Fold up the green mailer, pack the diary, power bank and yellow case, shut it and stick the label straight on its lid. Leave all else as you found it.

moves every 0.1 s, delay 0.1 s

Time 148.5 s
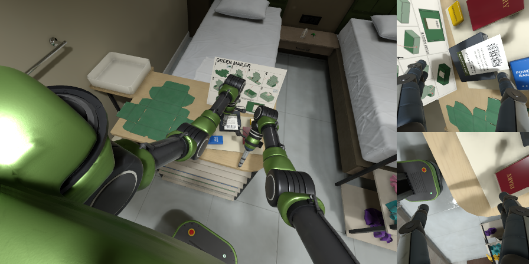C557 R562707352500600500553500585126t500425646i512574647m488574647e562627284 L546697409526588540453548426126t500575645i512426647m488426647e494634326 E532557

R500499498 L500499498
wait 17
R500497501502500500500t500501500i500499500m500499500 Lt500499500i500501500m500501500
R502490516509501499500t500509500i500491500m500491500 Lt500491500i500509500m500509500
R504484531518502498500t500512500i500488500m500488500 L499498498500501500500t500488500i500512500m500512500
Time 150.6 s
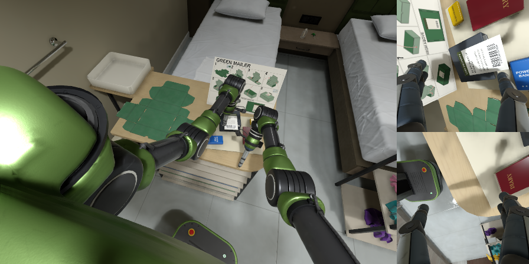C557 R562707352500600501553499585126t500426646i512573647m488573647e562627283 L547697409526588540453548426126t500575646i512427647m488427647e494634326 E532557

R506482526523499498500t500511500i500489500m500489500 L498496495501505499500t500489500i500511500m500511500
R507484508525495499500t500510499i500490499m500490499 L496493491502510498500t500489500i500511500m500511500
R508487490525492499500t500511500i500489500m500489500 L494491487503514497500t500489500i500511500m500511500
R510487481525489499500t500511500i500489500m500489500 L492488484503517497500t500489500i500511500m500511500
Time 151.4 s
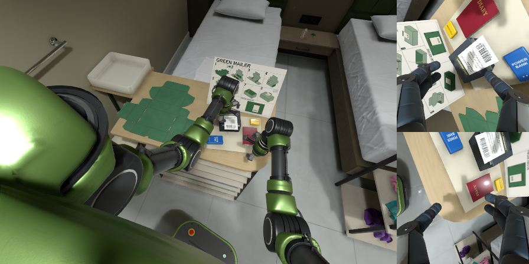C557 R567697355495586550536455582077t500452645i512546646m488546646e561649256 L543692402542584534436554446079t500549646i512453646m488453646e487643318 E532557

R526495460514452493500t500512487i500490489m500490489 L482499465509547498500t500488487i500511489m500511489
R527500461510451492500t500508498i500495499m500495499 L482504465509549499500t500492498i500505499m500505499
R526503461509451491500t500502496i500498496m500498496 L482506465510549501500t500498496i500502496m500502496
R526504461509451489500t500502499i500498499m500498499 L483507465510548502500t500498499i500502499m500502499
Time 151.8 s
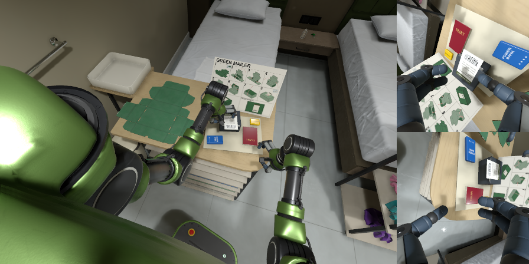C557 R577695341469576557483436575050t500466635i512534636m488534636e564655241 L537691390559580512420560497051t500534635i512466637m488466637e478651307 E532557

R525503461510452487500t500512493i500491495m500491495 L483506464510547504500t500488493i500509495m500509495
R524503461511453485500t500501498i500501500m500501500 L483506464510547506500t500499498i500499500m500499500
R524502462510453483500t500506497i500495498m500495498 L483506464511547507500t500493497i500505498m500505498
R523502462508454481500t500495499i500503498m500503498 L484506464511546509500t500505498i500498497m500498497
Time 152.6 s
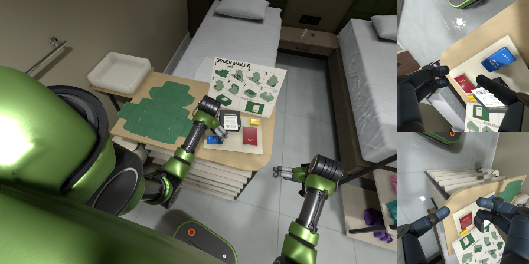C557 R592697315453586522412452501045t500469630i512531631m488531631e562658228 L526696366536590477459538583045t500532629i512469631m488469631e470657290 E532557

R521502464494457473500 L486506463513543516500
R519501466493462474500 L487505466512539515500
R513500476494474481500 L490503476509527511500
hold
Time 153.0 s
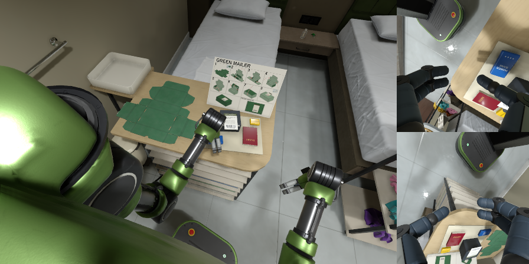C557 R600698304476597499411477459046t500468630i512531631m488531631e558659222 L521698355508598479498521598046t500532630i512469631m488469631e466659280 E532557

R502500496
hold
L500500500
hold
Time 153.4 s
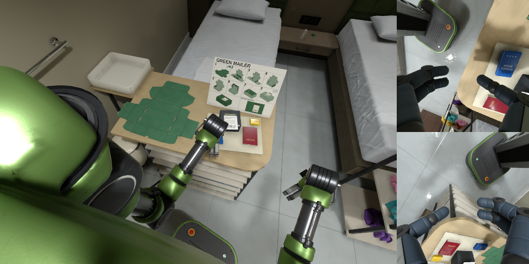C557 R601698302481598495413481454046t500468630i512531631m488531631e558659221 L520698353504598482505518598046t500532630i512469631m488469631e465659279 E532557

hold
hold
R498499498 L499499497
R498499498
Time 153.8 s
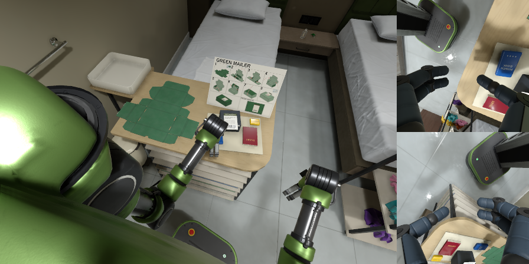C557 R601698302481598495413481454046t500468630i512531631m488531631e558659221 L520698353504598481505518598046t500532630i512469631m488469631e465659279 E532557

hold
hold
hold
B500502501
B501507502
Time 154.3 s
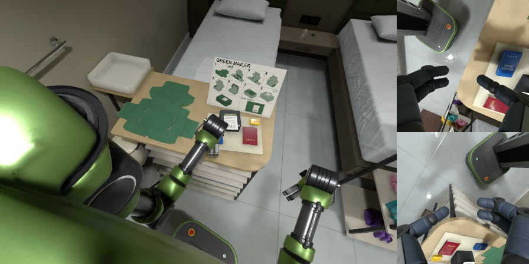C557 R601698301481598495413481454046t500468630i512531631m488531631e557659221 L520698353504598481505518598046t500532630i512469631m488469631e465659279 E532557

B501515504
B502524507
B502533510
B503541512
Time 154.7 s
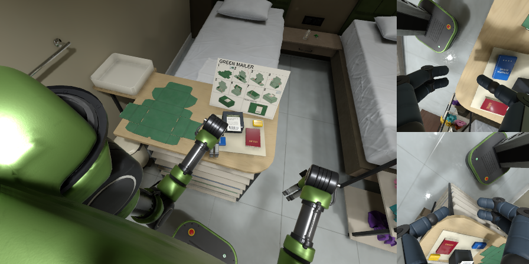C557 R600698302481598496413481454046t500468630i512531631m488531631e554659224 L519698353503598482505518598046t500532630i512469631m488469631e462659281 E532557

B503547514
B503553516
B503558518
B504562519
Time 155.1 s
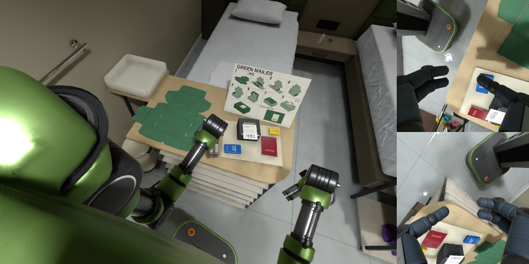C557 R600698302481598495413481454046t500468630i512531631m488531631e554659223 L519698353504598481505518598046t500532630i512469631m488469631e461659281 E532557

B504565520
B504569521
B504570521
B504571521
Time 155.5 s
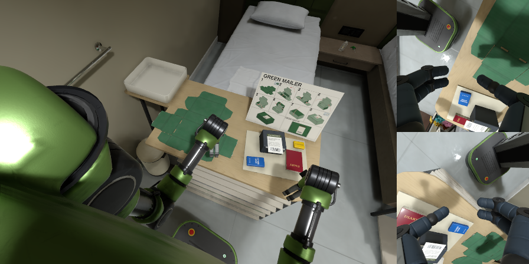C557 R600698302481598495413481454046t500468630i512531631m488531631e554659224 L519698353504598481505518598046t500532630i512469631m488469631e461659281 E532557

B504570521
B504568521
B504565520
B504561519
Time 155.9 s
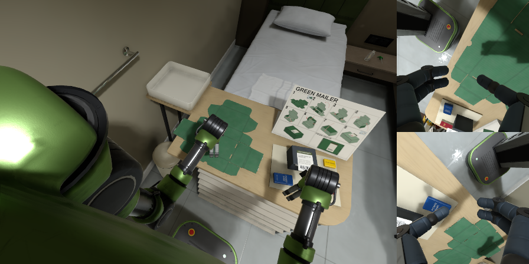C557 R601698301482598495413481454046t500468630i512531631m488531631e555659223 L520698352504598481505519598046t500532630i512469631m488469631e462659280 E532557

B504557517
B503551516
B503545514
B503538512
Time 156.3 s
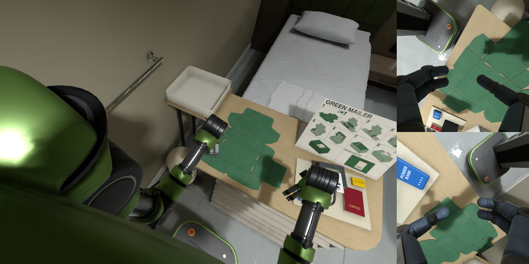C557 R601698301482598495413481454046t500468630i512531631m488531631e556659222 L520698352504598481505519598046t500532630i512469631m488469631e464659279 E532557

B502531509
B501523506
B501514504
hold
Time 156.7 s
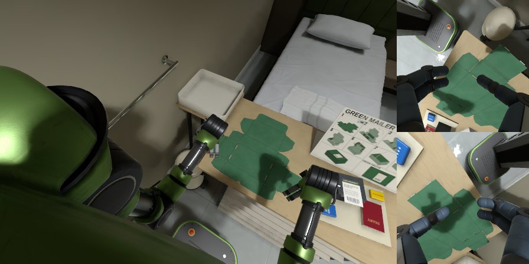C557 R601698301482598495413481454046t500468630i512531631m488531631e558659220 L520698352504598481505519598046t500532630i512469631m488469631e466659278 E532557

hold
hold
B500500500 E492500
E468501
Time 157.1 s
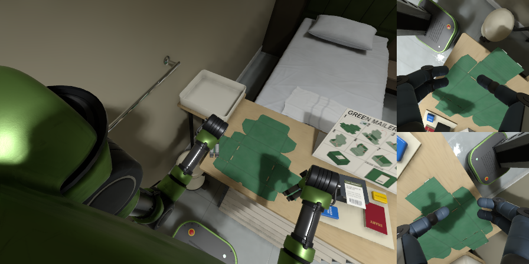C557 R600698302481598495413481454046t500468630i512531631m488531631e557659221 L519698353504598481505518598046t500532630i512469631m488469631e464659279 E532557

E435501
E403502
E383503
E379503
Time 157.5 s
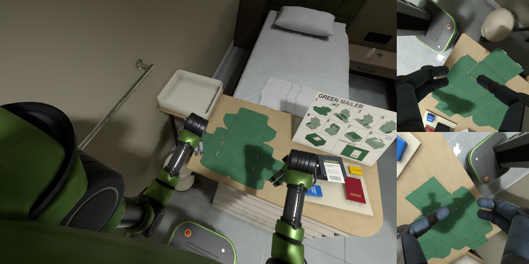C557 R579698326483598490429481432046t500468630i512531631m488531631e559659237 L487698353509598483478518596046t500532630i512469631m488469631e455659267 E516557

E395502
E426502
hold
hold
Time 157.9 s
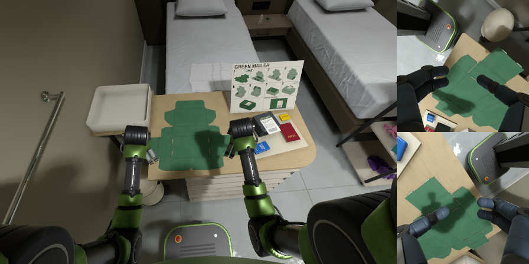C558 R534698350489598484463481409046t500468630i512531631m488531631e552658260 L439698337515598488441518578046t500532630i512469631m488469631e444658245 E492558

hold
hold
hold
hold
hold
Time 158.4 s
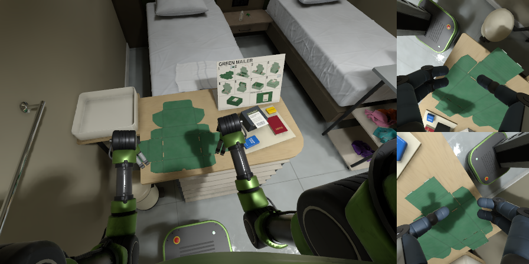C558 R530698351489598484466481408046t500468630i512531631m488531631e551658262 L435698335515598489438518576046t500532630i512469631m488469631e444658243 E490558

R500502499 L500502499
R500509499e500509501 L500509499e500509501
R500518499e500518501 L500518499e500518501
R500527499e500526500 L500527499e500526500
R500532499e500528500 L500532499e500528500
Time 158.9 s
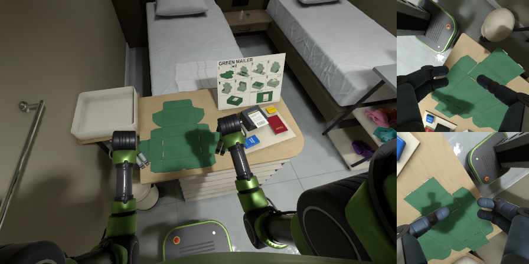C558 R530698351489598484466481408046t500468630i512531631m488531631e551660262 L435698335515598489438518576046t500532630i512469631m488469631e444660244 E490558

R500531499e500528500 L500531499e500528500
R500528499e500528500 L500528499e500528500
R500523499e500527501 L500523499e500527501
R500516499e499523502 L500516499e500523502
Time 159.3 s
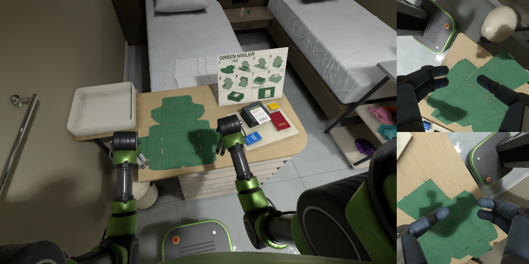C558 R530699351489598484466481408046t500468630i512531631m488531631e551660262 L435699335515598489438518576046t500532630i512469631m488469631e444660243 E490558

hold
hold
hold
hold
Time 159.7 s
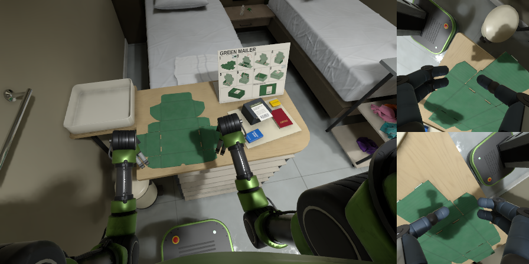C558 R530697351489598484466481408046t500468630i512531631m488531631e551658262 L435697335515598489438518576046t500532630i512469631m488469631e444658243 E490558

R497507519501503501500 L499507523504489496500
R493513540501507502500 L498513548508478493500
R489518558501510503500 L496518568512470490500
R488520563501511503500 L495519574513468490500
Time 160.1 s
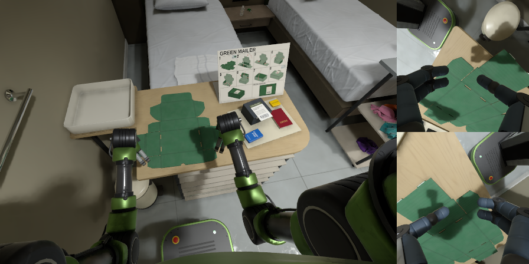C558 R528700359487598485463481409046t500468630i512531631m488531631e549657272 L435700345521598496428518567046t500532630i512469631m488469631e443657253 E490558

R488520563502511503500 L495519575514468489500
R489520561503510504500 L496518574514469489500
R489519561503510504500 L496518573515469489500
R489518558503509504500 L497517569514471489500
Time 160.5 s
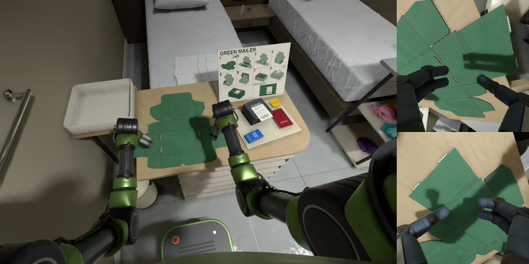C558 R524707380482598488453480414046t500468630i512531631m488531631e545652289 L434707370531593520411521541046t500532630i512469631m488469631e441653267 E490558

R492512541502507503500 L498513549511479492500
R496506522 L499506527
R499502506
R500499499 L500498500
